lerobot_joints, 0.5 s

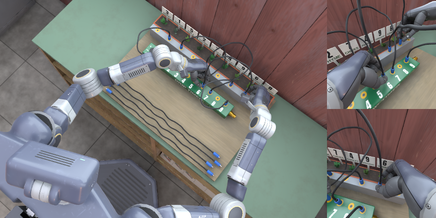R joints 37 68 -64 56 76 -49 19, 713 -197 121, 10 53 -84, 99 -6 8, 5, tips 15 32 124, 15 62 125, 7 43 74, -10 40 66, -22 40 58. L joints 13 60 -54 59 66 -53 16, 646 -37 91, -13 -51 -85, -94 34 -6, 6, tips 15 -32 124, 15 -61 125, 6 -44 77, -10 -40 66, -21 -39 59. Torso joints 588. Base. Camera 170 -211 1363, 21 17 -96, 64 -77 1
{"right_j1.pos": 37.2, "right_j2.pos": 68.3, "right_j3.pos": -64.3, "right_j4.pos": 56.4, "right_j5.pos": 76.2, "right_j6.pos": -48.6, "right_j7.pos": 19.5, "right_grip.pos": 6, "right_thumb_x.pos": 15.4, "right_thumb_y.pos": 32.1, "right_thumb_z.pos": 124.1, "right_index_x.pos": 15.4, "right_index_y.pos": 61.5, "right_index_z.pos": 125.0, "right_middle_x.pos": 6.5, "right_middle_y.pos": 43.4, "right_middle_z.pos": 73.8, "right_ring_x.pos": -9.9, "right_ring_y.pos": 40.2, "right_ring_z.pos": 65.7, "right_little_x.pos": -21.7, "right_little_y.pos": 39.6, "right_little_z.pos": 58.4, "left_j1.pos": 13.2, "left_j2.pos": 59.9, "left_j3.pos": -54.0, "left_j4.pos": 58.6, "left_j5.pos": 65.8, "left_j6.pos": -53.4, "left_j7.pos": 16.4, "left_grip.pos": 6, "left_thumb_x.pos": 15.3, "left_thumb_y.pos": -32.1, "left_thumb_z.pos": 124.3, "left_index_x.pos": 15.4, "left_index_y.pos": -61.1, "left_index_z.pos": 125.5, "left_middle_x.pos": 5.8, "left_middle_y.pos": -44.1, "left_middle_z.pos": 77.4, "left_ring_x.pos": -10.2, "left_ring_y.pos": -40.1, "left_ring_z.pos": 65.8, "left_little_x.pos": -21.1, "left_little_y.pos": -39.5, "left_little_z.pos": 59.4, "t1.pos": 588.1, "forward.pos": 0.0, "left.pos": 0.0, "turn_left.pos": 0.0}

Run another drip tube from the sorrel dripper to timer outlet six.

{"right_j1.pos": 36.7, "right_j2.pos": 68.6, "right_j3.pos": -63.9, "right_j4.pos": 55.2, "right_j5.pos": 76.7, "right_j6.pos": -48.6, "right_j7.pos": 18.6, "right_grip.pos": 2, "right_thumb_x.pos": 14.9, "right_thumb_y.pos": 35.1, "right_thumb_z.pos": 124.1, "right_index_x.pos": 15.9, "right_index_y.pos": 59.0, "right_index_z.pos": 125.0, "right_middle_x.pos": 6.5, "right_middle_y.pos": 43.6, "right_middle_z.pos": 73.2, "right_ring_x.pos": -10.0, "right_ring_y.pos": 40.5, "right_ring_z.pos": 65.3, "right_little_x.pos": -20.8, "right_little_y.pos": 39.5, "right_little_z.pos": 60.1, "left_j1.pos": 13.5, "left_j2.pos": 59.3, "left_j3.pos": -53.9, "left_j4.pos": 58.9, "left_j5.pos": 65.7, "left_j6.pos": -52.4, "left_j7.pos": 15.6, "left_grip.pos": 0, "left_thumb_x.pos": 15.3, "left_thumb_y.pos": -36.0, "left_thumb_z.pos": 124.3, "left_index_x.pos": 16.5, "left_index_y.pos": -56.8, "left_index_z.pos": 125.4, "left_middle_x.pos": 5.8, "left_middle_y.pos": -43.2, "left_middle_z.pos": 74.6, "left_ring_x.pos": -10.3, "left_ring_y.pos": -40.4, "left_ring_z.pos": 65.4, "left_little_x.pos": -20.7, "left_little_y.pos": -39.5, "left_little_z.pos": 59.5, "t1.pos": 588.1, "forward.pos": 0.0, "left.pos": 0.0, "turn_left.pos": 0.0}
